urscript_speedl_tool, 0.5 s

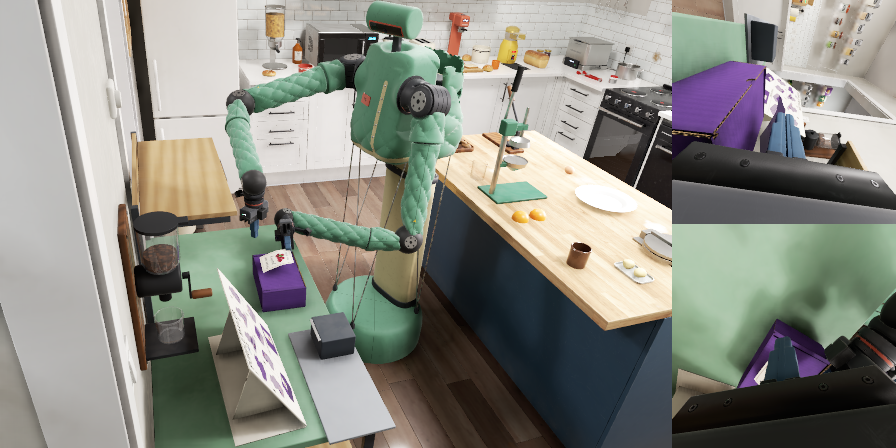R -232 1028 1641, 0 100 0, 49 0 87, 0. L -104 1058 1598, 14 1 -99, -8 -100 -2, 0. Base. Camera 1194, 3 51 86, 100 -6 0

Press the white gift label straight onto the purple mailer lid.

speedl(in_tool([-0.027, -0.014, 0.033, 0.00, 0.00, 0.00]), a=5) # right
rq_move(255) # right
speedl(in_tool([-0.001, -0.044, 0.001, 0.01, 0.00, 0.02]), a=5) # left
rq_move(255) # left
set_base([0.000, 0.000, 0.000])
